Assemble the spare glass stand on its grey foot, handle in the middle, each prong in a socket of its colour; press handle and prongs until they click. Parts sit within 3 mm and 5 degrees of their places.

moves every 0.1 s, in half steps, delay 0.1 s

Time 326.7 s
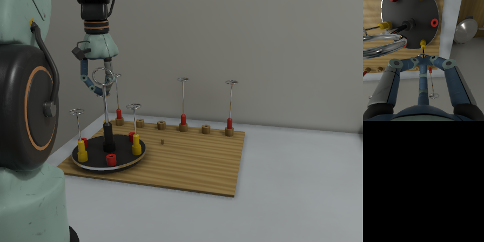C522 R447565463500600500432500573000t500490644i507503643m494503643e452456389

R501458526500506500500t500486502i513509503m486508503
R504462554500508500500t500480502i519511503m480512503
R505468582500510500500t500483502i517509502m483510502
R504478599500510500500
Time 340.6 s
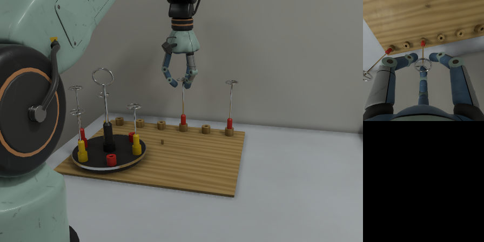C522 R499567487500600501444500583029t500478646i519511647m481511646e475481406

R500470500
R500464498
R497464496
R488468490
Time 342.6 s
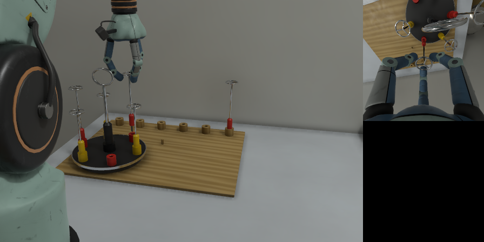C522 R466554458500600501444500583029t500477647i519511647m480511647e459450381

R500504500
R500506500
R500508500
R500508500
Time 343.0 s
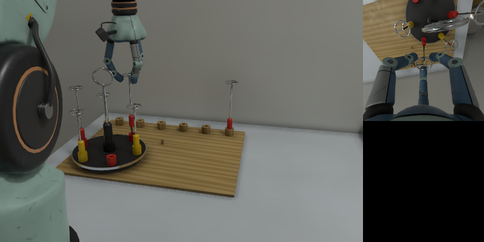C522 R466555458500600501444500583029t500477647i519511647m480511647e459450381

R500508500
R500508500
hold
hold
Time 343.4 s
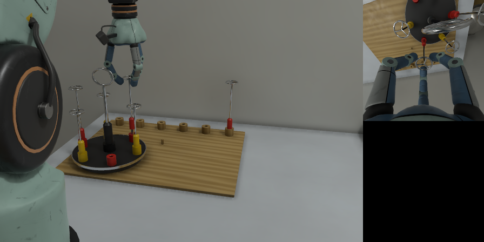C522 R466556458500600501444500583029t500477647i519511647m480511647e459450382

hold
R500508500t500498500i502501500m499501500
R500514500t500495500i504502500m496503500
R498516498t500492500i508504500m493504500
R498512498
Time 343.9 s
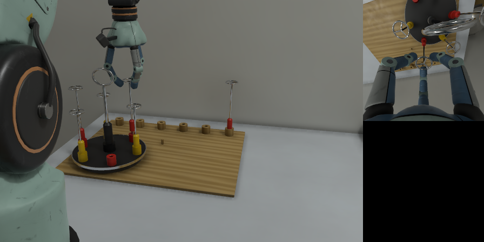C522 R466558458500600500444500583033t500475647i521512647m479512647e459451382

R500506500
R500500500
R500490500
R500482500
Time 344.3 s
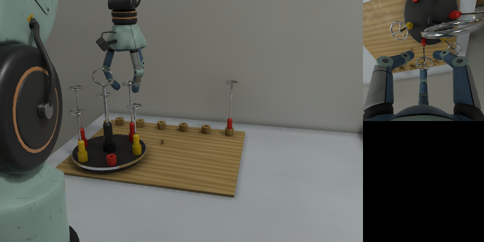C522 R466560458500600501444500583046t500469647i527515647m473515647e459451383

R500480502
R498480502t500507499i494497499m506496499
R498486500498500502500t500513499i488494499m512493499
R500494500t500513500i489494500
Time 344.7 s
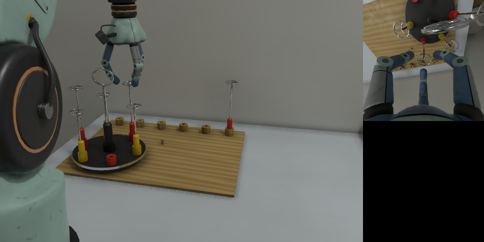C522 R465555458500600501444500583044t500470647i527515647m474515647e459450381

R502498500t500510500i490494500m510495500
Rt500510496i487492494m513493494
R500500500t500503500i496497500m503498500
R500504500t500511495i486492492m513492492
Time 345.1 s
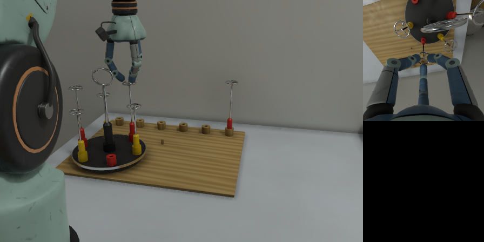C522 R465554458499600500444500583013t500486646i513507646m488507646e459450381

R500510500t500498502i503502503m497502503
R500514500t500507497i490495495m509495495
R500518500t500495502i506503503m495504503
R500520500t500496502i506503503m495503503
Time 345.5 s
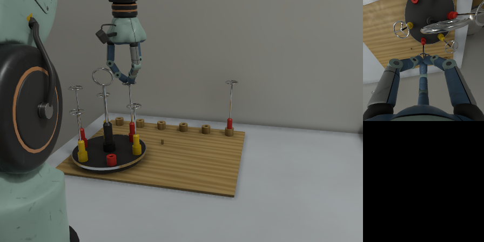C522 R465556458499600500444500583002t500490645i507504644m492504644e459450382

R500524500i508506504m493505504
R500528500t500496502i509507505m492506505
Rt500495502i509507506m491507506
R502526500t500494503i510508507m489508507
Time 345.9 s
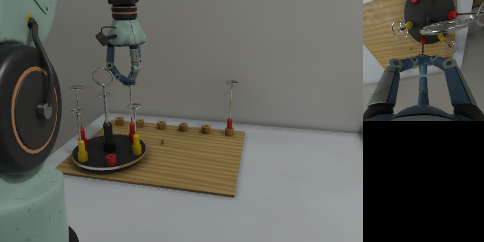C522 R465557458499600501444499583001t500490645i508503642m494503642e459451382

Rt500493503i511509508m488508508
Rt500493504i512510509m486509509
R500524500t500492504i514511509m485510509
R502518500t500491504i515512509m484511509
R502508500i516513509m482512509
R502496500t500490504i517513509m481512509
